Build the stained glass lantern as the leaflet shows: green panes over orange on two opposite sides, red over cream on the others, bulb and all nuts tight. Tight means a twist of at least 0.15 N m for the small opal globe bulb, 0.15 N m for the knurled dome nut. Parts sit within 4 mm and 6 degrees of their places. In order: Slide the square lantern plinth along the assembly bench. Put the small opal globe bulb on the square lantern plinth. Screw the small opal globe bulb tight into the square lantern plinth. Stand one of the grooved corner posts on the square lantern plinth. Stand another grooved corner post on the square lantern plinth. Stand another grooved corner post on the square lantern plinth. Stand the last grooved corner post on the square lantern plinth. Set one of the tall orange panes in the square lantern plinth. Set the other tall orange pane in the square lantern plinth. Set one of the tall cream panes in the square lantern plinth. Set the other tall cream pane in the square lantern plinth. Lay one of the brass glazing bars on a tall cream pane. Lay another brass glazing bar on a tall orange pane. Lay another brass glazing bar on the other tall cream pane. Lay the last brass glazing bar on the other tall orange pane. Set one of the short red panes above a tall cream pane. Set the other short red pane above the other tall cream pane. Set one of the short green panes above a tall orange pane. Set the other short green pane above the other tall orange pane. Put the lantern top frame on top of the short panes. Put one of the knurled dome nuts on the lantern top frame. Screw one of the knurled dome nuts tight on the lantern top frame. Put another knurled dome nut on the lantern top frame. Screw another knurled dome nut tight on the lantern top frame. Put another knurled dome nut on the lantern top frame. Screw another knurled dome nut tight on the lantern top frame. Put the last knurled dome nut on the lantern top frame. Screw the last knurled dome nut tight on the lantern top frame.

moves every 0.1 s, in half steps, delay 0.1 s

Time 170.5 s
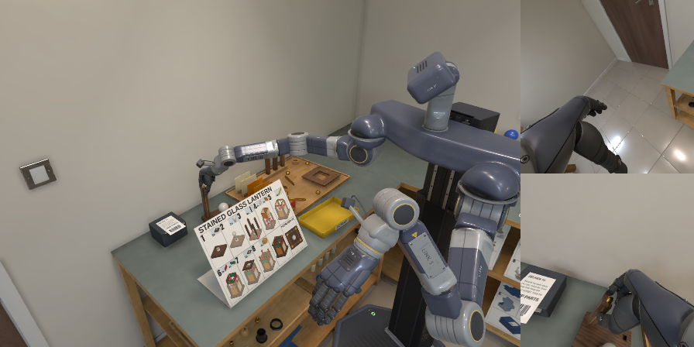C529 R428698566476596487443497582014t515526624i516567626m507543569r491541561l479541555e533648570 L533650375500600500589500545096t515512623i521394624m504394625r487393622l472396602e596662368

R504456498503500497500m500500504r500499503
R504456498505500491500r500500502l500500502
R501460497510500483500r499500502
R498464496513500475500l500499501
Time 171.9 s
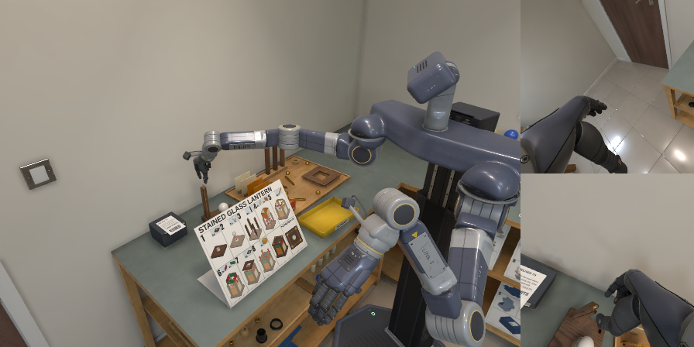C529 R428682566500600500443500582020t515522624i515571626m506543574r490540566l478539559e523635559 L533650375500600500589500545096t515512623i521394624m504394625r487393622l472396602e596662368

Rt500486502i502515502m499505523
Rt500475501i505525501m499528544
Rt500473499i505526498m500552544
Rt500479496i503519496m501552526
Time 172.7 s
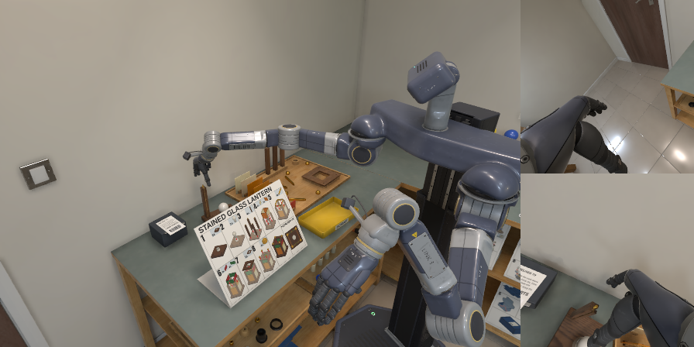C529 R428683566500600500443500582096t515488623i523602626m506605625r490540566l478539559e523635559 L533650375500600500589500545096t515512623i521394624m504394625r487393622l472396602e596662368

R519494494
R538492488
R561490481e534496546
R577488477499500498500
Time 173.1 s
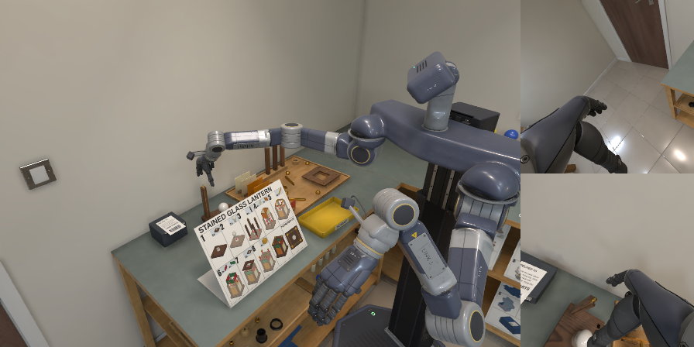C529 R434682564499600500443499582096t515488623i524603625m506606625r490540566l478539559e525635563 L533650375500600500589500545096t515512623i521394624m504394625r487393622l472396602e596662368

R579490476
R572498476
R553506482
R532512489
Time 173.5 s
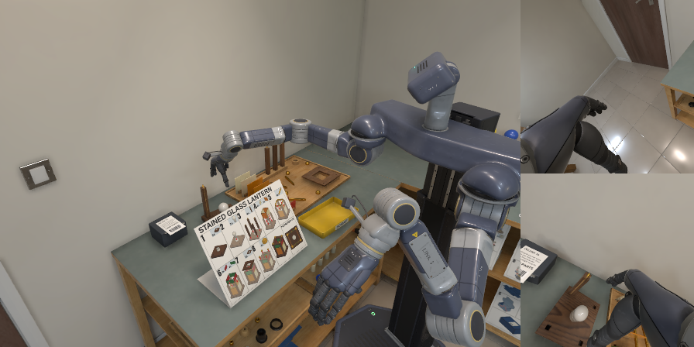C529 R450681560499600500443500582096t515488623i524603625m506606625r490540566l478539559e535636574 L533650375500600500589500545096t515512623i521394624m504394625r487393622l472396602e596662368

R517508495
R507502497
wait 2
R502498499
B500500497
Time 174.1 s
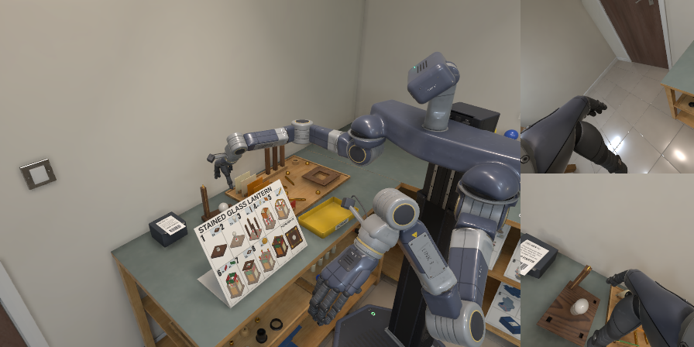C529 R452682559500600500443500582096t515488623i524603625m506606625r490540566l478539559e537637576 L533650375500600500589500545096t515512623i521394624m504394625r487393622l472396602e596662368

B501500484
B502500466
B503501452
R502500504500500500500 B503501446
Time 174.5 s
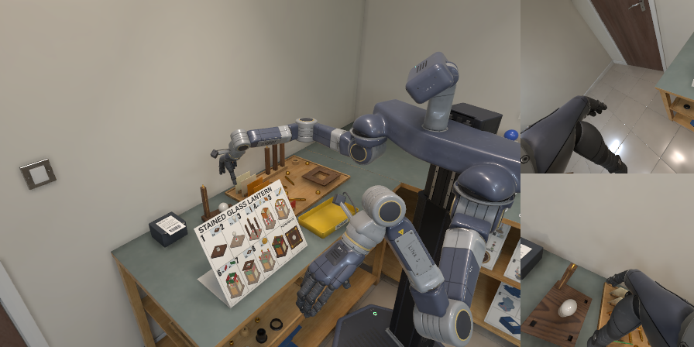C529 R458682571500600500448500586096t515488623i524603625m506606625r490540566l478539559e541637580 L525650381500600500592500539096t515512623i521394624m504394625r487393622l472396602e590662370

R503498501 B503500449
B503500460
B501500478
hold
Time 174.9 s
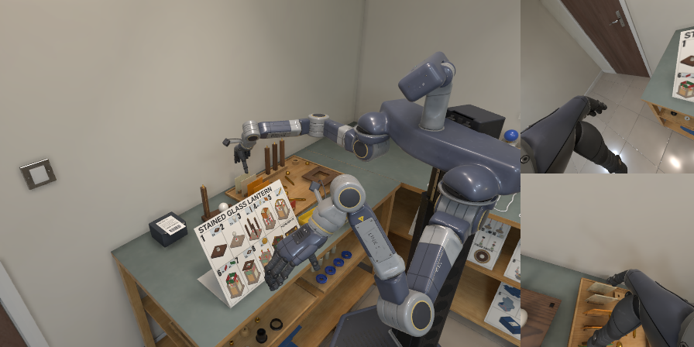C529 R470683592500600500460500592096t515488623i524603625m506606625r490540566l478539559e556637591 L512650395500600500596500527096t515512623i521394624m504394625r487393622l472396602e573662376

hold
hold
hold
hold
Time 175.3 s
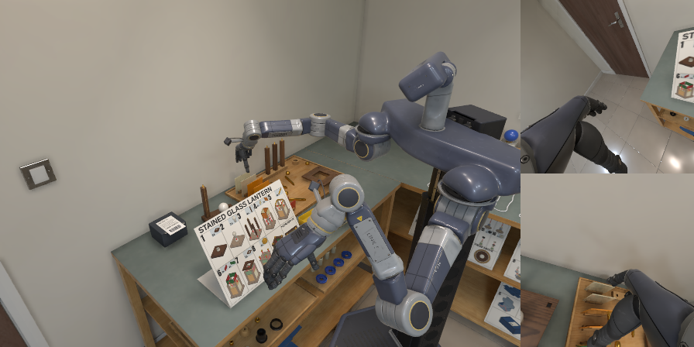C529 R471682593500600500461500592096t515488623i524603625m506606625r490540566l478539559e557637592 L511650396500600500597500526096t515512623i521394624m504394625r487393622l472396602e572662377

hold
hold
hold
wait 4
R513496518500496500500t500508501i500498500m500497500
